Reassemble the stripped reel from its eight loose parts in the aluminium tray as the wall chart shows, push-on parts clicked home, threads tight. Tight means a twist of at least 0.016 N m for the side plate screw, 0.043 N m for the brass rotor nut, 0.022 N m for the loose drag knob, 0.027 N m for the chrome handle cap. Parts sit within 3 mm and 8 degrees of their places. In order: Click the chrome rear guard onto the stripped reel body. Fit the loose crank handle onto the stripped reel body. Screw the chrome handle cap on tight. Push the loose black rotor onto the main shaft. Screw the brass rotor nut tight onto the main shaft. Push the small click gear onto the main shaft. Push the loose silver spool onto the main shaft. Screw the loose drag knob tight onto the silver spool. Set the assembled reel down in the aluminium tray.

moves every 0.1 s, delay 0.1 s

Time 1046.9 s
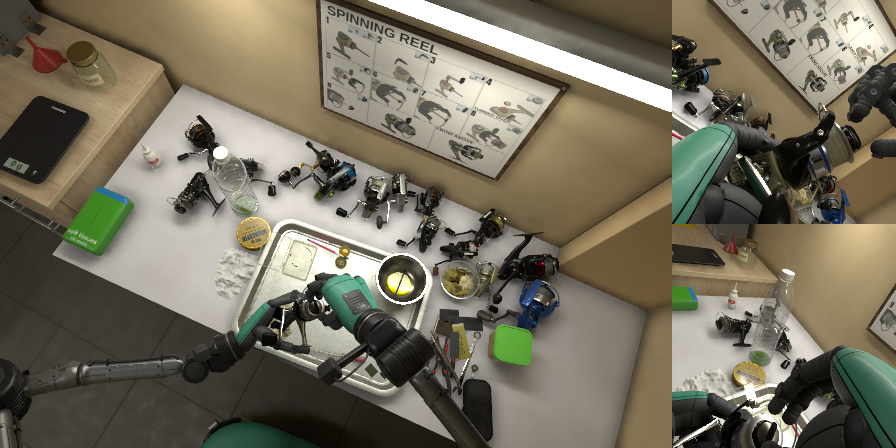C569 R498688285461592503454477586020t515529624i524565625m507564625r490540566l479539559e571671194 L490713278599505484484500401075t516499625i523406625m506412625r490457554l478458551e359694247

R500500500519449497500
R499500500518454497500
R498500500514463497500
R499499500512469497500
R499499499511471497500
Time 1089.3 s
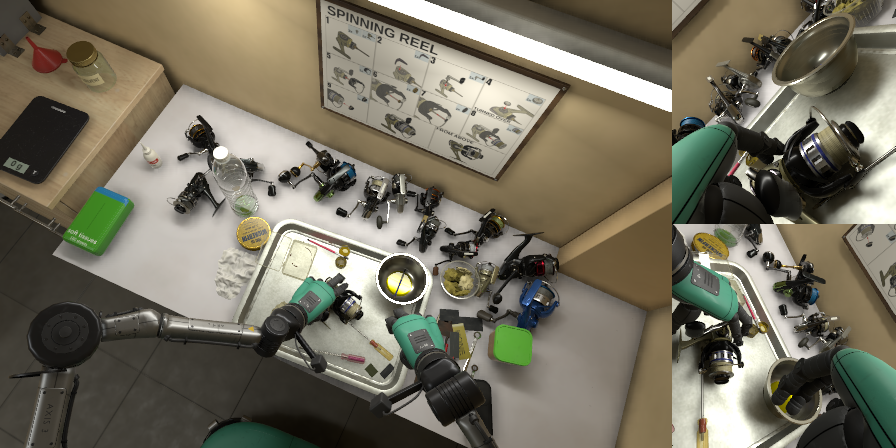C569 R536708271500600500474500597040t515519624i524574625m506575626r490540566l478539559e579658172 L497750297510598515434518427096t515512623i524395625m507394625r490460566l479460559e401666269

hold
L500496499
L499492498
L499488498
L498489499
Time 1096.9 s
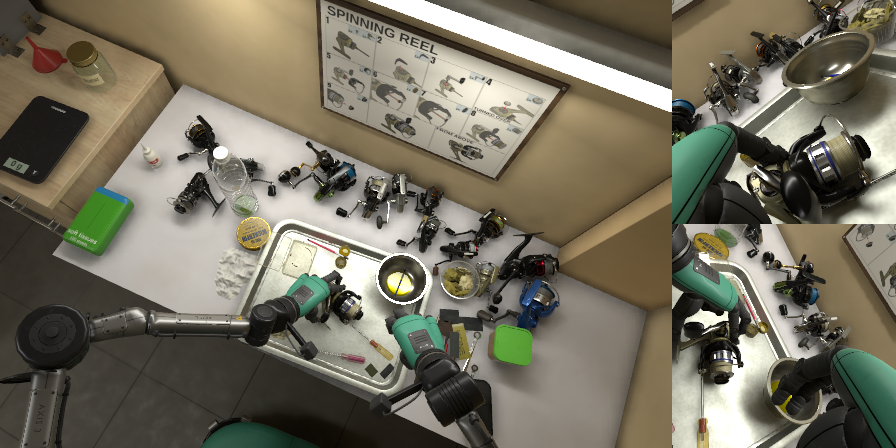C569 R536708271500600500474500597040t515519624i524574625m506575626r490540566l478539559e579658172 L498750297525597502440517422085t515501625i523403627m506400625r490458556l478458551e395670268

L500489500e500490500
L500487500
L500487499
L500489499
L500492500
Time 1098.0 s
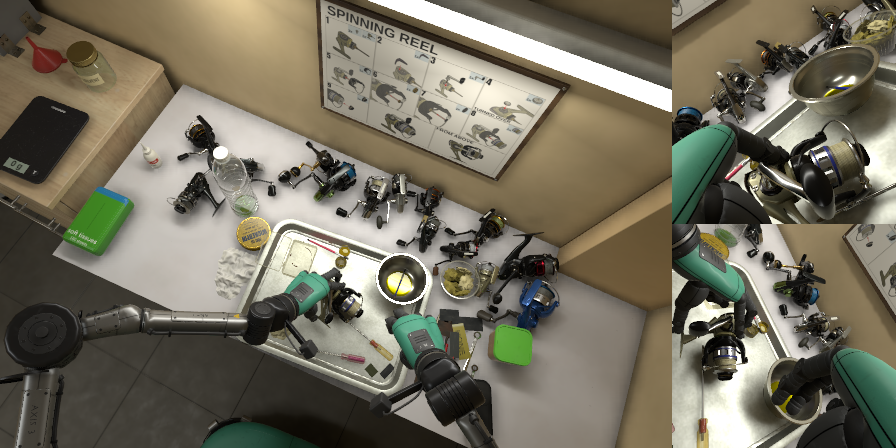C569 R536706271500600500474500597040t515519624i524574625m506575626r490540566l478539559e579657171 L498742297524597502440516422084t515501625i523404627m505400625r490457556l478458551e393665268

R499480500 L492482497495500488500
R498481501 L491483497494500484500
R498484501500500501500t500504500i500497500m500496500 L491484497494500483500e470511492
R497489502501500507500t500506500i500495500m500494500 L491485496494501483500e472512491
R497495504503500513500i500495500 L492484496494501483500e473514490
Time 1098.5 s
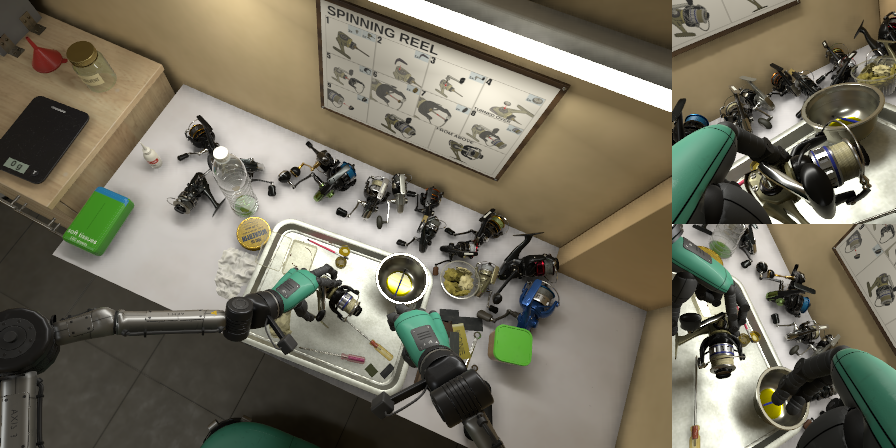C569 R535697271499600500474500597037t515521624i524573625m506573626r490540566l478539559e578655172 L495733296545589494445523420084t515501625i523404627m505400625r490457556l478458551e380669264

R497500505504499517500t500505500i500495500m500495500 L492485497494501483500
R496502506504499518500t500503499i500498499m500497499 L492485497493500483500t501458497i499514502m501519500
R495503506504499518500t501514496i499493498m500492497r500500498l500500498 L491485497493500483500
R494504507504500518500t500502500i500499500m500498500r501500500l501500500 L491485496494500483500
R494503507504500518500t501510497i499494499m500494498r500500498l501500499 L491485496494501483500
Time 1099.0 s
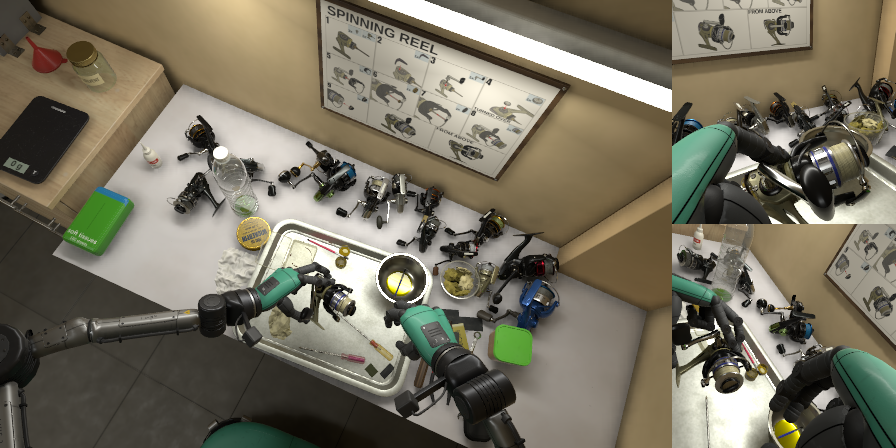C569 R532697274470595506475486596016t516533622i523565624m506564624r490540565l478539559e580661169 L492725294569571485452529417084t513502625i523404627m506400626r490457556l478458551e368679258

R494504506504499518500t499494502i500502501m500503501r500500501l500500501 L492485496494501483500t505458497
R495504506504499519500l500500501 L492485497494500483500t504463495i499511501m500517498
R495505507504499519500i501503501 L493488497493500483500t503476488i500519493m499521494
R495504507504500518500e500513501 L493488497493500483500t498508502i502485497m500502500r500503510l501503509
R496503505503500511500 L495492498496500489500t498511505i502475496m501503502
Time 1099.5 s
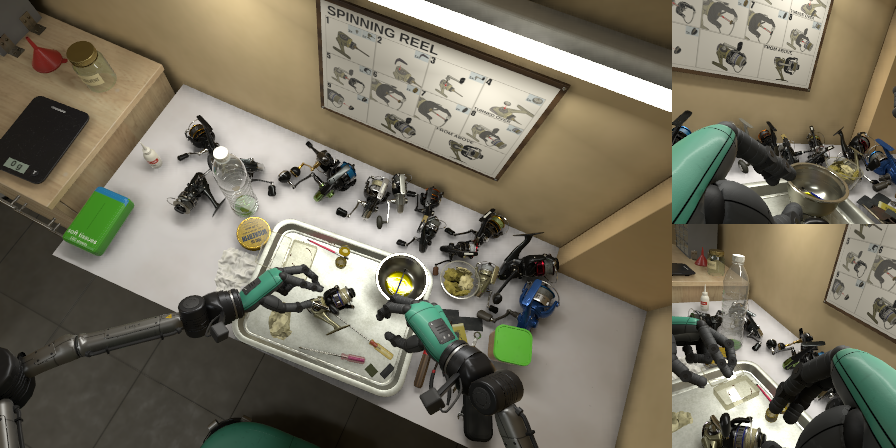C569 R529698278442581512480472594022t515528624i524566625m506566625r490540566l479539560e580668169 L489717291586547478460533414008t517453617i522432628m506429623r490457556l478458551e361692250

Rt500499500 Li501477499m501500503
Lt500503502i500496498r500500503
Lt500497500i500502499m500506499
L500499500t500495500i500503500m500506500
Li500505500m500505500
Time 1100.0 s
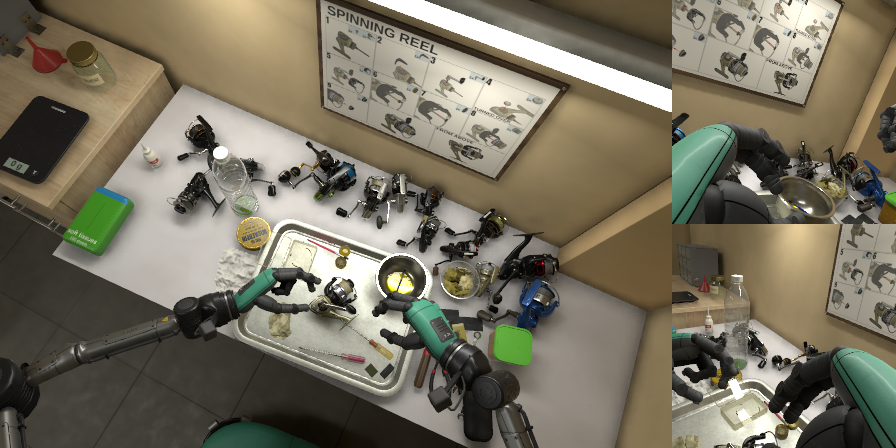C569 R528699279437576513482469593023t515527624i524566625m506566625r490540566l479539560e580669169 L488715291589540477462533414031t515465624i524408625m507431625r490460566l479461559e361695248

Lm500505500
Lt500497500i500504500m500505500
Lt500497500i500505500m500505500
Lt500497500i500505500m500505500
Lt500496500i500505500m500505500
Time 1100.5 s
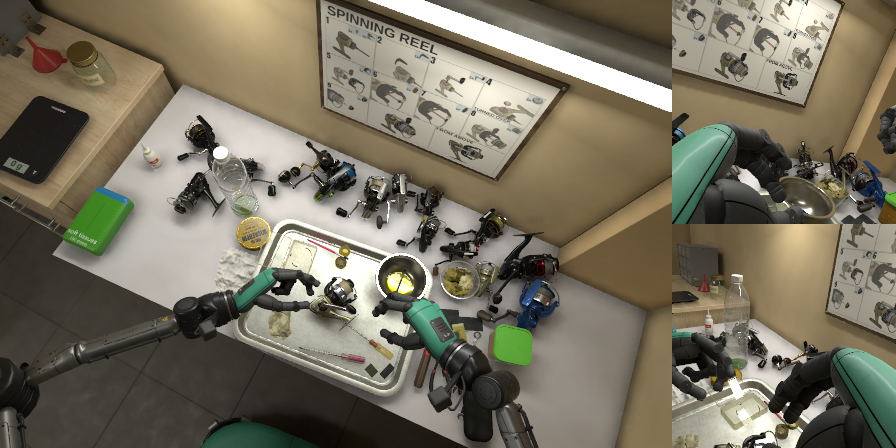C569 R528699279437576513482469593023t515527624i524566625m506566625r490540566l479539560e580669169 L488715291589540477462533413018t515461625i524415625m507439625r490460566l479461559e361695248

Li500505500m500505500
Li500505500m500505500
Li500505500m500505500
Li500505500m500505500
Li500505500
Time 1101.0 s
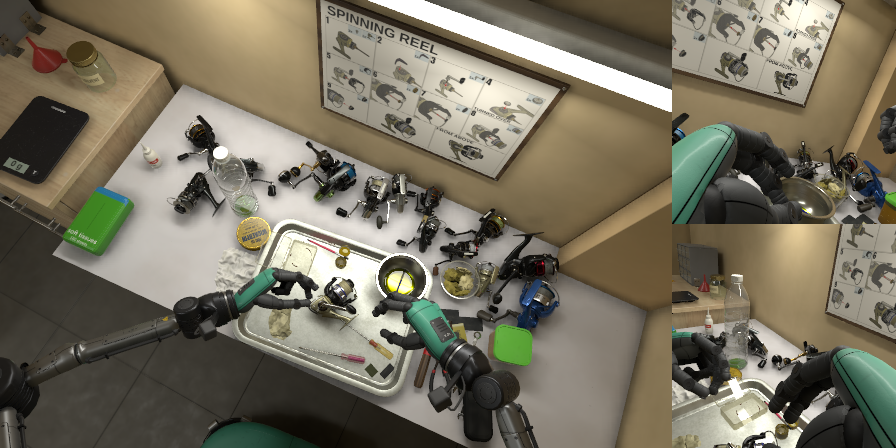C569 R528699279437576513482469593023t515527624i524566625m506566625r490540566l479539560e580669169 L488715291589540477462533413008t515457625i524423625m507446626r490460566l479461559e361695248

Li500505500
Li500505500
Li500505500
R505499498 L500501499499497502500t500511500i500509500m500489500
R516499494 L502503497497491506500t500516499i500502500m500484499
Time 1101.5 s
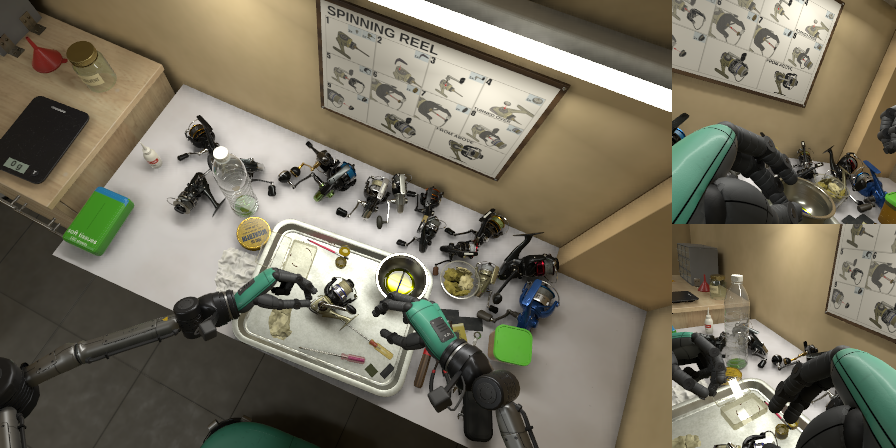C569 R528699279437576513482469593023t515527624i524566625m506566625r490540566l479539560e580669169 L488715291589540477463533413004t515458625i523431625m507448626r490460566l479461559e361695248

R525499491 L503505495496487509500t500520500i500494500m500481500
R528500490 L504505494495485510500t500520500i500486500m500481500
R527500490 L503505494495485510500t500519500i500483500m500482500
R527500490 L503505494495485509500t500519500i500483500m500482500
R521500492 L504505495495485509500t500518500i500483500m500482500
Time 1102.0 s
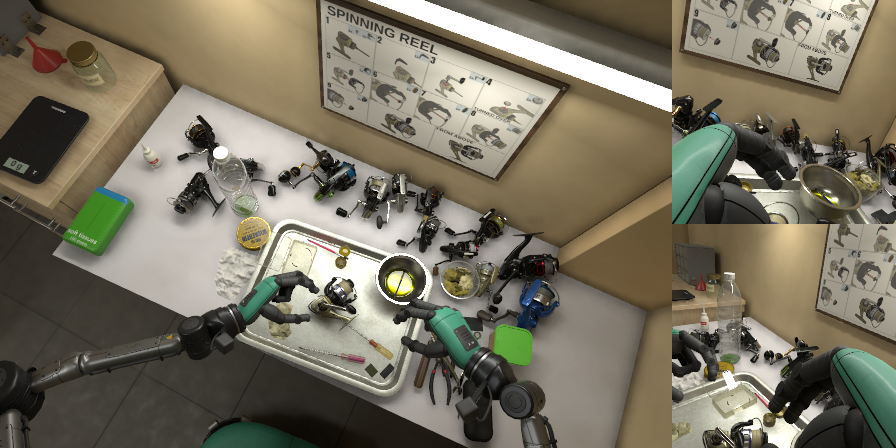C569 R540699274437576514482469593023t515527624i524566625m506566625r490540566l479539560e581670163 L490718289585553494479522405053t515487625i524419626m507419626r490460566l479461559e363699247

R511500496 L504505495495485510500t500518500i500483500m500482500
L504504495495485510500t500517498i500486499m500483499
L504505495495485510500
L505505495495485510500i500495499
R500499500 L505505495496485511500e531508512
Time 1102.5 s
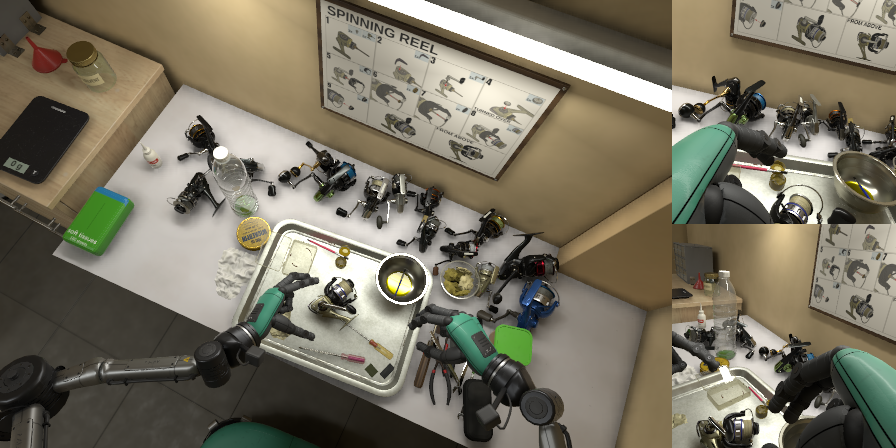C569 R544699273437576513482469593023t515527624i524566625m506566625r490540566l479539560e581670162 L491721288575566509502512401096t515512623i524397625m507394625r490460566l479461559e373704251

L505505496495484511500e534506512
L504506496495484510500
L505506496495485510500
L505506495495485510500
L505505496495485510500
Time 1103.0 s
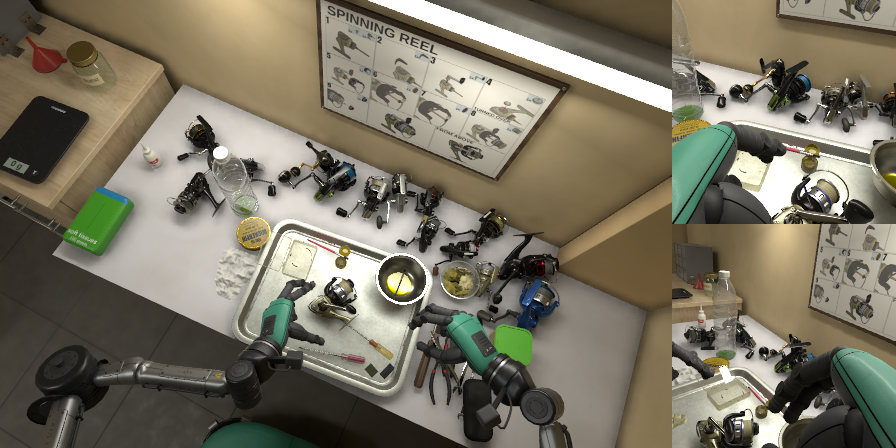C569 R544699273437577513482469593023t515527624i524566625m506566625r490540566l479539560e581670162 L492724286558579521527506404096t515513623i524396625m507393625r490460566l479461559e391708255

L505506496495485511500
L505505496495485511500
L505505496495485510500
L505505495495485510500e535487507
L508505494495487509500e531459521
